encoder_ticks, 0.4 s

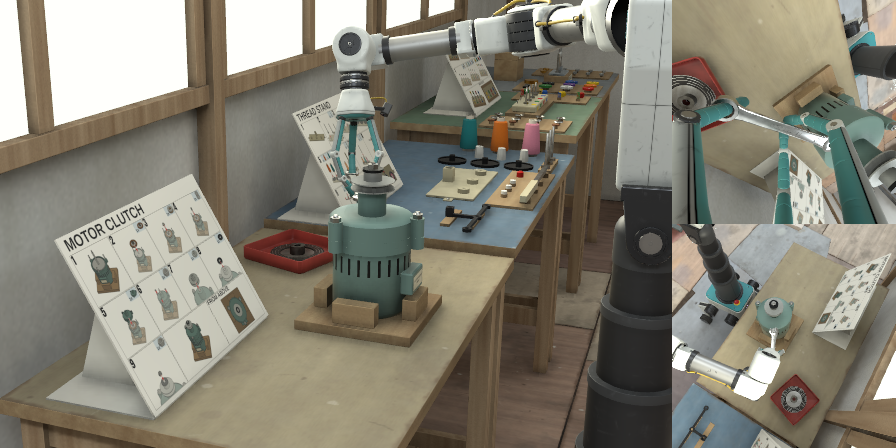R joints 74 60 -82 65 -77 86 71, 559 -370 195, -12 30 -95, -35 88 33, 39, tips 0 -66 199, 5 2 198, -5 2 199. Torso joints 406. Base. Camera 59 1417 696, 28 -91 -29, -96 -29 1
2889,2726,1118,2789,1172,3025,2861,39,0,-66,199,5,2,198,-5,2,199,406,0,0,2048

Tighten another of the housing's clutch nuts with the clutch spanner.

2846,2852,1132,2958,1185,2917,3114,24,0,-65,199,2,2,197,2,2,197,406,0,0,2048
